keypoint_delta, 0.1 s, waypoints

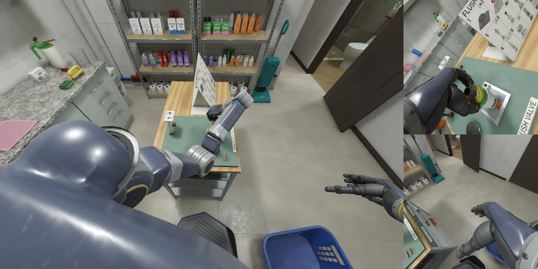R 426 428 127, -39 80 45, 90 23 37, 96, tips 15 -12 123, 21 106 124, 4 106 125, -13 107 122, -28 104 102. L 79 566 521, 0 100 0, 83 0 -56, 47, tips 15 -15 124, 23 -78 125, 6 -77 125, -10 -40 66, -22 -39 59. Head 32 53. Camera 728, -1 80 60, 100 1 0

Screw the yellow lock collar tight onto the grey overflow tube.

R500500500 L499501501495500502503500497t500501500i500505500m500505500r500500500l500500499 E499500
